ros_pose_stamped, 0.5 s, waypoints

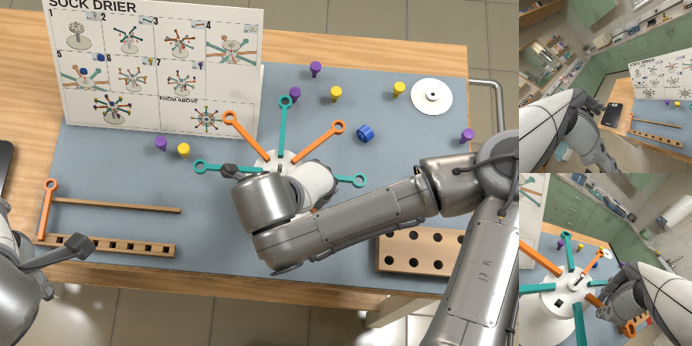R 450 -438 176, -6 0 -100, 2 -100 -1, 8, tips 16 38 135, 25 62 136, 6 62 135, -11 60 131. L 559 -49 483, 0 0 -100, -100 0 0, 104, tips 9 10 133, 25 -112 135, 6 -113 135, -11 -113 131. Base. Camera 258 -165 1165, 27 -23 -94, -64 -77 1
right_pose: {position: {x: 0.4500, y: -0.4378, z: 0.1755}, orientation: {x: -0.999, y: -0.010, z: 0.032, w: 0.002}}
right_gripper: {position: 0.0078}
right_thumb: {thumb_x: 0.0164, thumb_y: 0.0382, thumb_z: 0.1353}
right_index: {index_x: 0.0248, index_y: 0.0621, index_z: 0.1359}
right_middle: {middle_x: 0.0063, middle_y: 0.0623, middle_z: 0.1349}
right_ring: {ring_x: -0.0111, ring_y: 0.0599, ring_z: 0.1310}
left_pose: {position: {x: 0.5589, y: -0.0495, z: 0.4829}, orientation: {x: -0.707, y: 0.707, z: 0.001, w: 0.000}}
left_gripper: {position: 0.1037}
left_thumb: {thumb_x: 0.0088, thumb_y: 0.0099, thumb_z: 0.1331}
left_index: {index_x: 0.0249, index_y: -0.1125, index_z: 0.1348}
left_middle: {middle_x: 0.0065, middle_y: -0.1126, middle_z: 0.1353}
left_ring: {ring_x: -0.0114, ring_y: -0.1132, ring_z: 0.1313}
base: {forward: 0.0000, left: 0.0000, turn_left: 0.000}

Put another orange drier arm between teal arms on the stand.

right_pose: {position: {x: 0.4501, y: -0.4377, z: 0.1754}, orientation: {x: -0.999, y: -0.010, z: 0.032, w: 0.002}}
right_gripper: {position: 0.0198}
right_thumb: {thumb_x: 0.0152, thumb_y: 0.0329, thumb_z: 0.1343}
right_index: {index_x: 0.0243, index_y: 0.0680, index_z: 0.1360}
right_middle: {middle_x: 0.0063, middle_y: 0.0690, middle_z: 0.1349}
right_ring: {ring_x: -0.0112, ring_y: 0.0673, ring_z: 0.1310}
left_pose: {position: {x: 0.5588, y: -0.0494, z: 0.4829}, orientation: {x: -0.707, y: 0.707, z: 0.001, w: 0.000}}
base: {forward: -0.0001, left: -0.0001, turn_left: 0.000}
